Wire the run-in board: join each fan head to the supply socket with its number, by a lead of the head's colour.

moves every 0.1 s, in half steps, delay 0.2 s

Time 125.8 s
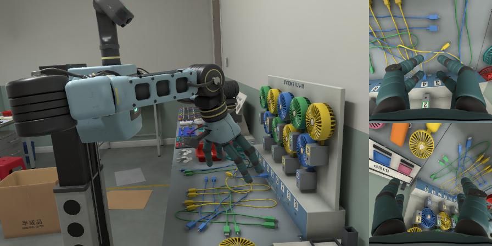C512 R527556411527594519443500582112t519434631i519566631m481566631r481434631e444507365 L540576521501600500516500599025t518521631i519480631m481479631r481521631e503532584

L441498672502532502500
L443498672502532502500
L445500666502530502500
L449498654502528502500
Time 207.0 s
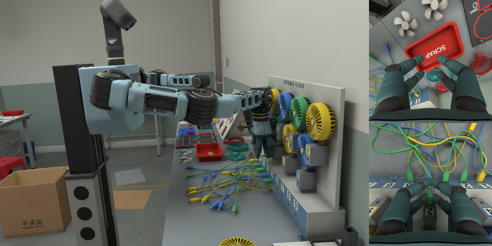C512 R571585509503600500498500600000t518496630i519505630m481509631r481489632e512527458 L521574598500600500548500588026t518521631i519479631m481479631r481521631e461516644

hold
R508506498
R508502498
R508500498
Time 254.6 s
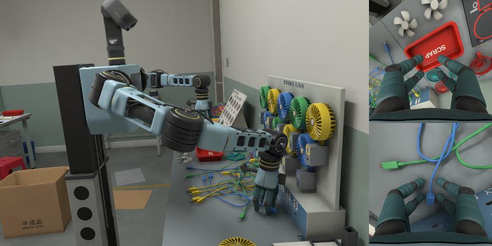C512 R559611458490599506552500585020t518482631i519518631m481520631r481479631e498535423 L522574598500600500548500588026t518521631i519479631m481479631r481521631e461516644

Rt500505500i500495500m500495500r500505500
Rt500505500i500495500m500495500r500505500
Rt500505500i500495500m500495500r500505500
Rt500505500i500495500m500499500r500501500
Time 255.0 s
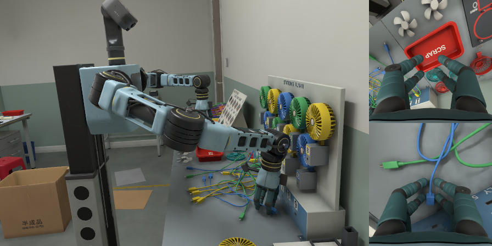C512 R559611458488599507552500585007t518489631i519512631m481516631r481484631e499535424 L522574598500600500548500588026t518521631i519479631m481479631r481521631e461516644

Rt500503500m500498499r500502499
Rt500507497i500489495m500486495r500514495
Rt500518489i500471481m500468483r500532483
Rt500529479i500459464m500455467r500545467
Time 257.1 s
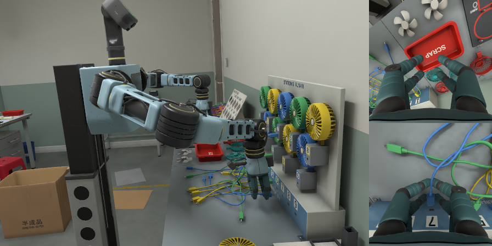C512 R557603465509600499500501600000t518496629i519505630m481513631r481487631e495530416 L522574598500600500548500588026t518521631i519479631m481479631r481521631e460516644

hold
hold
hold
R508500500502500500500
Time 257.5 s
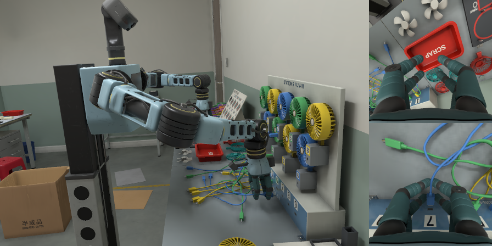C512 R558604465510600499498501600000t519495629i519506630m481514631r481487631e496530417 L522574598500600500548500588026t518521631i519479631m481479631r481521631e460516644

R518500498504500498500
R524502498
R524502498
R520506498
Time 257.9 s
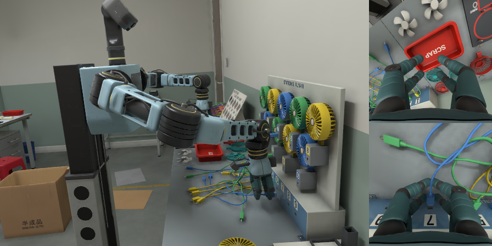C512 R560604465510600501498500600000t519495629i519506630m481514631r481487631e496531418 L522574598500600500548500588026t518521631i519479631m481479631r481521631e460516644

R518506500
R512506500
R508504500
R508502498
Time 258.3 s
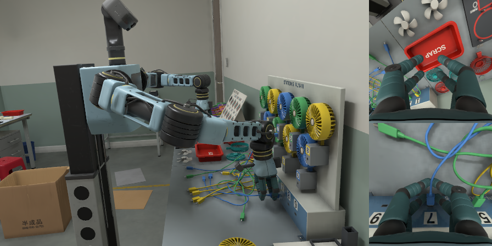C512 R563605465510599501498499600000t519495629i519506630m481514631r481487631e498531420 L522574598500600500548500588026t518521631i519479631m481479631r481521631e460516644

R512502498
R512500498t500517490i500472481m500469482r500531482
R510500500t500520488i500468477m500464478r500535478
Rt500523485i500465472m500461473r500539473
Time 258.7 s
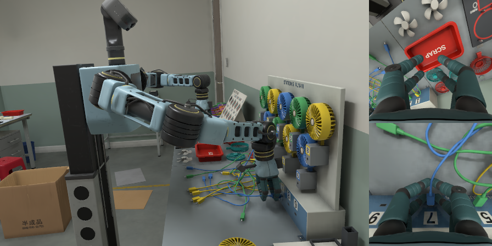C512 R564605465510599501498499600000t519495629i519506630m481514631r481487631e498532421 L522574598500600500548500588026t518521631i519479631m481479631r481521631e460516644

Rt500525482i500462467m500458468r500542468
Rt500528480i500459462m500455463r500545463
Rt500528478i500458459m500454460r500546460
Rt500528479
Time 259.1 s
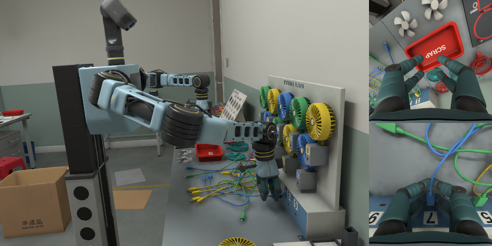C512 R565606465510599501498499600000t519496629i519505630m481513631r481487631e499532422 L521574598500600500548500588026t518521631i519479631m481479631r481521631e461516644

R510496498
R512492498
R514490498
R514492500
R514496500
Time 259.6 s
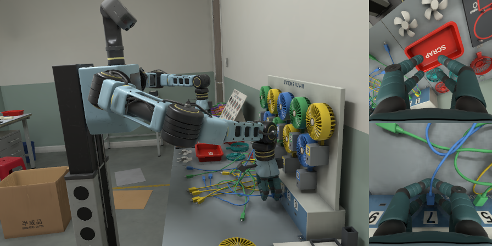C512 R565605465510599501498499600000t519496629i519505630m481513631r481487631e499532422 L522574598500600500548500588026t518521631i519479631m481479631r481521631e461516644

R514498500
R514502498
R514504498
R514506498
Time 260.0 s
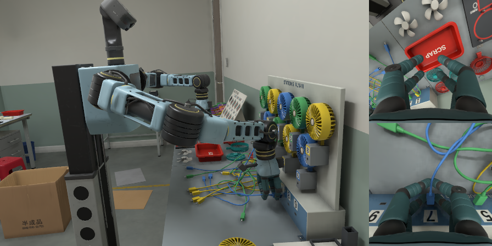C512 R565605465509600501498499600000t519497629i519505630m481513631r481487631e499532422 L521574598500600500548500588026t518521631i519479631m481479631r481521631e461516644

hold
hold
hold
R512496500
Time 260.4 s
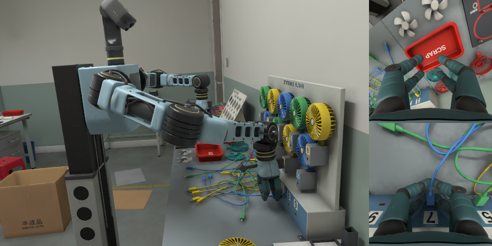C512 R565606465510600501498499600000t519496629i519505630m481513631r481487631e499532423 L521574598500600500548500588026t518521631i519479631m481479631r481521631e461516644

R512494500
hold
hold
hold
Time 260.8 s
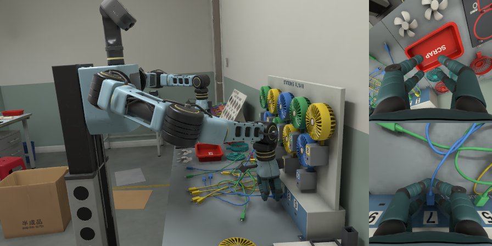C512 R565606465510600501498499600000t519497629i519505630m481513631r481487631e499532423 L521574598500600500548500588026t518521631i519479631m481479631r481521631e461516644

R512500498
R510502498
R512502498
R516502500
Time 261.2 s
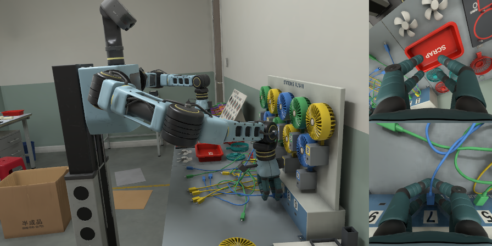C512 R565605465510600501498499600000t519497629i519505630m481513631r481487631e499532422 L521574598500600500548500588026t518521631i519479631m481479631r481521631e461516644

R516500500
R516496500
R508494500
R508490500
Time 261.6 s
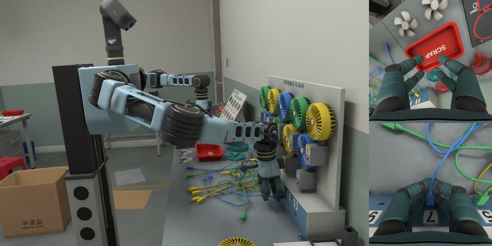C512 R566606465510599501498499600000t519496629i519505630m481513631r481487631e500532423 L521574598500600500548500588026t518521631i519479631m481479631r481521631e461516644

R508488500
hold
hold
R508490500
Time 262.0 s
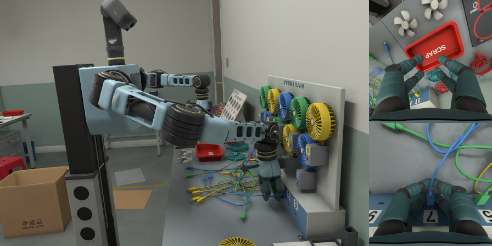C512 R566606465509600501498499600000t519496629i519505630m481513631r481487631e500532423 L522574598500600500548500588026t518521631i519479631m481479631r481521631e461516644

R508494500
R508496500
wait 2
R508494500
R506492500
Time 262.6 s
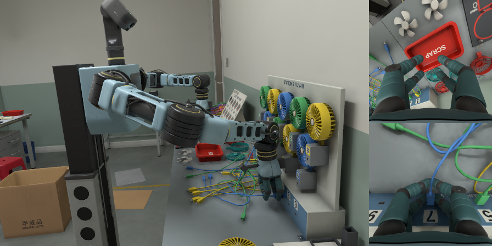C512 R566606465510600501498499600000t519497629i519505630m481513631r481487631e500532423 L522574598500600500548500588026t518521631i519479631m481479631r481521631e461516644

R508490500
R510490500
R512492500
R512494500
R512498500
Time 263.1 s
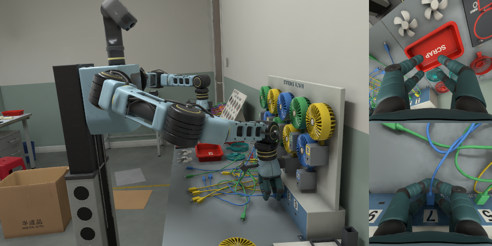C512 R566605465509600501498499600000t519497629i519505630m481513631r481487631e500532423 L522574598500600500548500588026t518521631i519479631m481479631r481521631e461516644

R512500500
R512502498
R510502498
hold
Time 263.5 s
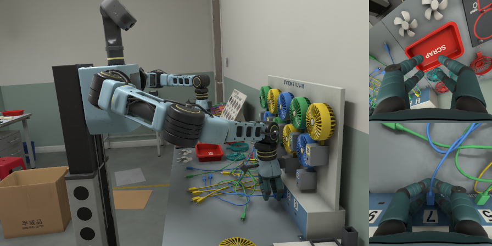C512 R566606465510600501498499600000t519497629i519505630m481513631r481487631e500532423 L521574598500600500548500588026t518521631i519479631m481479631r481521631e461516644

R510498498
R510496500
R510494500
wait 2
R502494500
R494496500e498490492
R492496500
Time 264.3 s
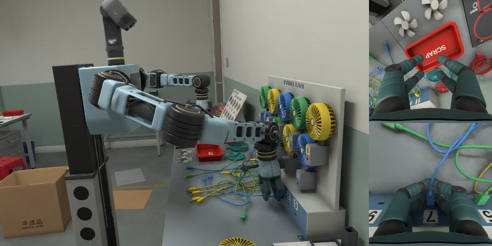C512 R566606465510600501498499600000t519496629i519505630m481513631r481487631e500532423 L521574598500600500548500588026t518521631i519479631m481479631r481521631e461516644

hold
hold
Rt500526481i500459463m500456464r500544464
Ri500459462m500455463r500545463
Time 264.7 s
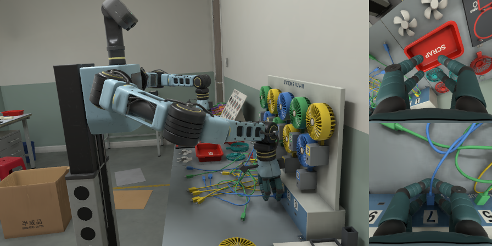C512 R566606465510599501498499600000t519496629i519505630m481513631r481487631e499531422 L522574598500600500548500588026t518521631i519479631m481479631r481521631e461516644

Rt500528479i500458459m500454460r500546460
Ri500458460m500454461r500546461
R498498500t500519487i500467474m500463474r500537474
R500498500t500499498i500492493m500486492r500514492
Rt500485502i500513500m500505500r500495500
Rt500483502i500517501m500508500r500492500
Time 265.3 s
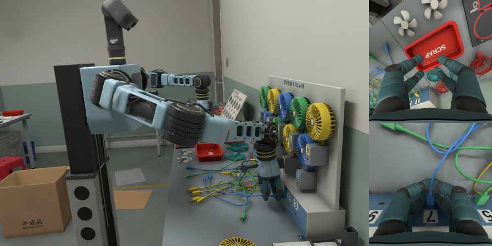C512 R566606465511599501498499600000t519496629i519505630m481513631r481487631e499531422 L522574598500600500548500588026t518521631i519479631m481479631r481521631e460516644

R500496498t500487503i500518502m500508501r500492501
Rt500494501i500510501
R500498498i500503500m500502500r500498500
Ri500499500
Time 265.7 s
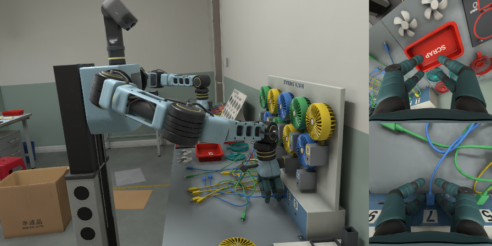C512 R566605465510599501498499600021t519481631i519518631m481519631r481481631e499531422 L522574598500600500548500588026t518521631i519479631m481479631r481521631e460516644

R496494500r500501500
R492488500
R482476498500502500500
R468466500500506502500r500501500
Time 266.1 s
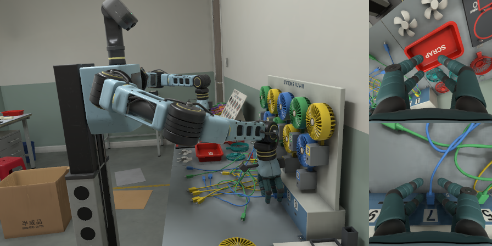C512 R566605465510599501498499600025t519479631i519521631m481521631r481479631e499531422 L522574598500600500548500588026t518521631i519479631m481479631r481521631e460516644

R444458504500520504500t500504499i500494498m500493498r500507498
R420456511500542506500t499500500i500499500m500499500r500501500
R398458519502574510500t500505499i500492498m500491498r500509498
R384462529504604514500t500499501i500502501m500501501r500499501
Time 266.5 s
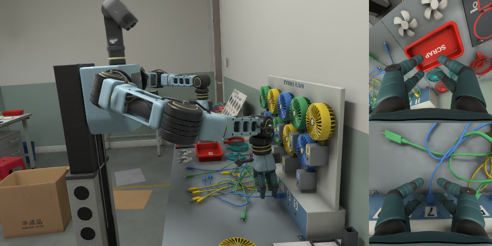C512 R561600465510600501504499600021t519481631i519519630m481519630r481482631e498529419 L522574598500600500548500588026t518521631i519479631m481479631r481521631e460516644

R384470541506626514500t500500501i500501501e480500478
R392478553506638514500r500496501
R407486565506644510500
R419492575504646506500
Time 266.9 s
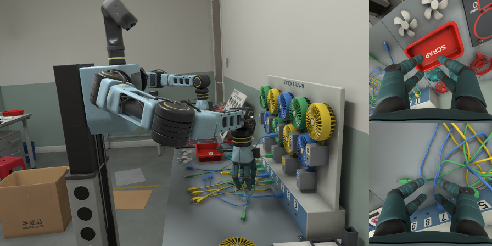C512 R544594470504600499554498584020t518481631i519518631m481517631r481483631e493528413 L522574598500600500548500588026t518521631i519479631m481479631r481521631e460516644

R427496581502648504500i500501500m500501500
R433500585502648502500
R435502585502648500500e520534542
R435504587502648500500
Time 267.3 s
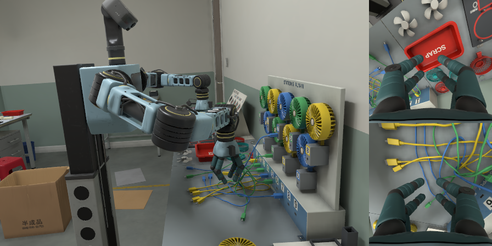C512 R532593481500600499598500522021t518481631i519519631m481519631r481481631e493531414 L522574598500600500548500588026t518521631i519479631m481479631r481521631e461516644

R435504585500648500500
R435508585502646500500
R437514575500636500500
R439522563502618500500
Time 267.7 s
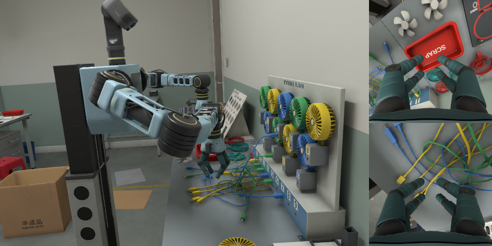C512 R522594494500600499584500446022t518481631i519519631m481519631r481481631e496537421 L522574598500600500548500588026t518521631i519479631m481479631r481521631e461516644

R442534543500588500500e492542530
R446544522502556500500
R458544506500530500500
R468536496
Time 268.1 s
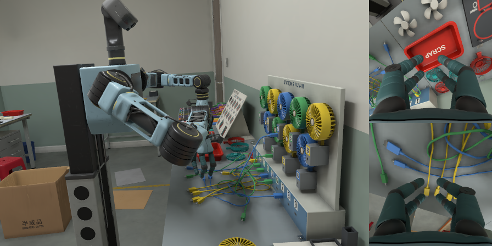C512 R513598504500600499539500408022t518481631i519519631m481519631r481481631e496546429 L522574598500600500548500588026t518521631i519479631m481479631r481521631e461516644

R480524494
hold
hold
hold
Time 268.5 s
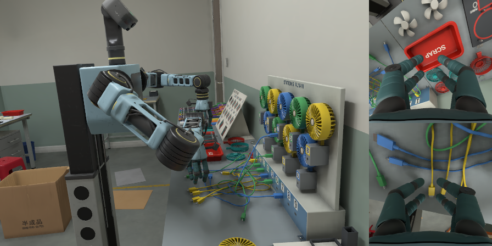C512 R508603504500600499531500405022t518481631i519519631m481519631r481481631e494549429 L522574598500600500548500588026t518521631i519479631m481479631r481521631e461516644

R498500498
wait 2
R500516496502508498500
R502530494502514496500
R502542494502514496500
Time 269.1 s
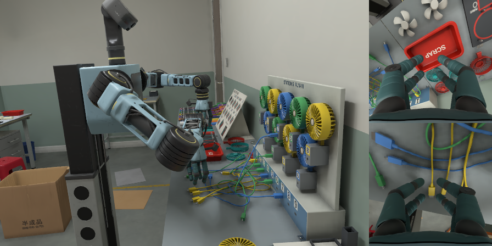C512 R508604504500600500531500405022t518481631i519519631m481519631r481481631e494549429 L522574598500600500548500588026t518521631i519479631m481479631r481521631e461516644

R500542494t500506500i500495500m500495500r500506500
R498534496
R498524498500502500500t500506500m500495500
Rt500506500i500495500m500498500r500506500
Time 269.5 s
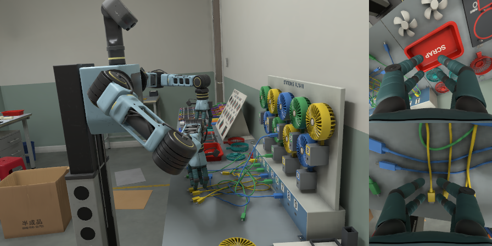C512 R508610503501600500524500403017t518484632i519518631m481517631r481483631e492551429 L522574598500600500548500588026t518521631i519479631m481479631r481521631e461516644

Rt500506500i500495500m500500499r500501500
R500504496t500506499i500495500m500500499
Rt500506499i500495500
Rt500506500i500495500r500499500
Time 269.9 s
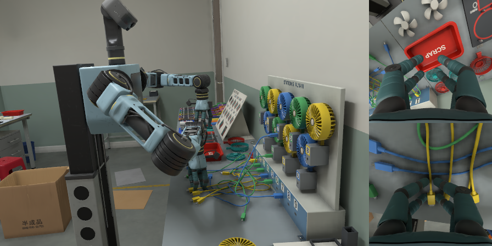C512 R508611504501600500524500403004t518491632i519512631m481517631r481486631e491552429 L522574598500600500548500588026t518521631i519479631m481479631r481521631e461516644

Ri500495500m500500501
Rt500506500i500494500
Rt500503499i500497499m500499500r500502500
Rt500516491i500477488m500478491r500522490
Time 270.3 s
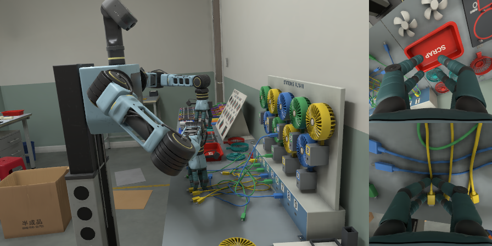C512 R508611503501600501524500403000t518494632i519510632m481518631r481485631e491552428 L522574598500600500548500588026t518521631i519479631m481479631r481521631e461516644

Rt500529481i500460471m500461476r500539475
Rt500536471i500452455m500453461r500546460
Ri500453456m500454462r500545461
Rt500535472
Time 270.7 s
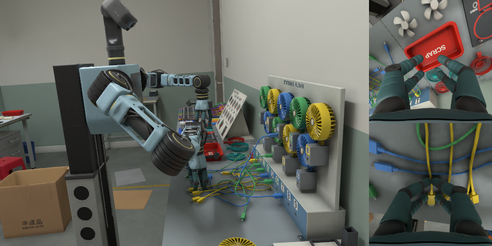C512 R508611503501600501524500403000t518495632i519508632m481515631r481489631e491552428 L522574598500600500548500588026t518521631i519479631m481479631r481521631e461516644

R498498496t500534473
R500488498
R504470498
R510448498500494500500
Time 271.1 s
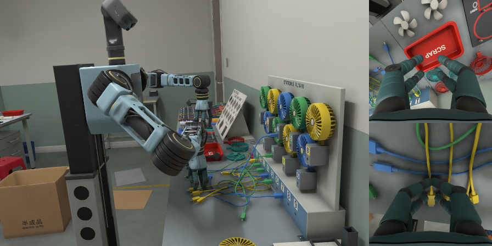C512 R508611503501600500524500403000t518498630i519507631m481515631r481489631e491552428 L522574598500600500548500588026t518521631i519479631m481479631r481521631e461516644

R516436486500478500500e520466488
R520432468500456500500
R519440440500426500500
R515452414498398500500
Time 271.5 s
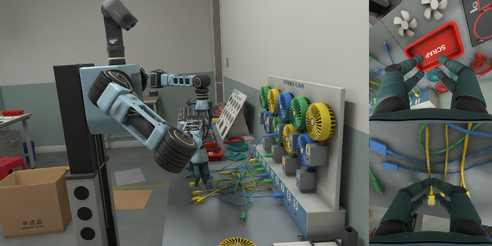C512 R510604502501600500529500404000t518498630i519507631m481515631r481489631e493550428 L522574598500600500548500588026t518521631i519479631m481479631r481521631e461516644

R509464396498378500500
R509470388498366502500
R513476384498360502500e449430416
R525480384498358502500e447432426
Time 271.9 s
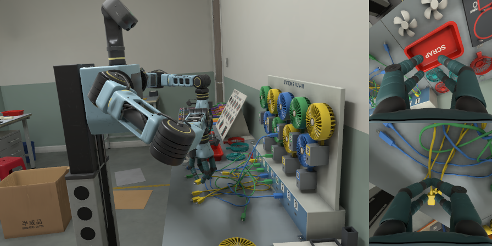C512 R513597490501600500573499432000t518498630i519507631m481515631r481489631e491541418 L522574598500600500548500588026t518521631i519479631m481479631r481521631e461516644

R539486386498358500500
R553490388498356500500t500532475
R563492389498356500500
R569494389500356500500
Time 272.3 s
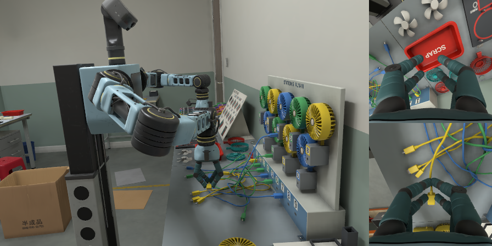C512 R517594472500600500600500501000t518498630i519507631m481515631r481489631e483530406 L522574598500600500548500588026t518521631i519479631m481479631r481521631e461516644

R575496391500358498500
R581498391498360498500
R591504395498366496500
R603512399496376494500
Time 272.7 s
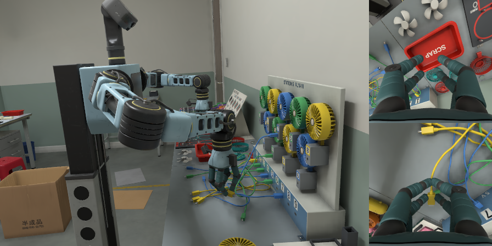C512 R528593455500600501572499569000t518498630i519507631m481515631r481489631e477525400 L522574598500600500548500588026t518521631i519479631m481479631r481521631e461516644

R607522415498396492500e532500518
R605532433498418492500
R592538457498446494500
R576540477
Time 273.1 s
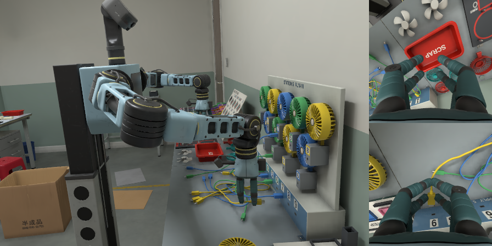C512 R544595441502600501517499599000t518498630i519507631m481515631r481489631e478524400 L522574598500600500548500588026t518521631i519479631m481479631r481521631e461516644

R556536492
R538528500
R522518502
R510510502
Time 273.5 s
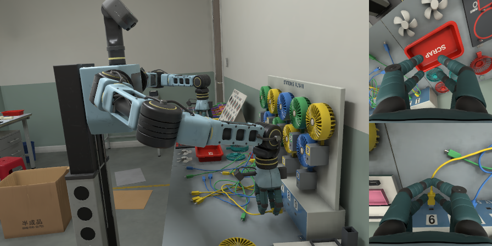C512 R556601436503600501499499600000t518498630i519507631m481515631r481489631e486526406 L522574598500600500548500588026t518521631i519479631m481479631r481521631e460516644

hold
hold
hold
hold
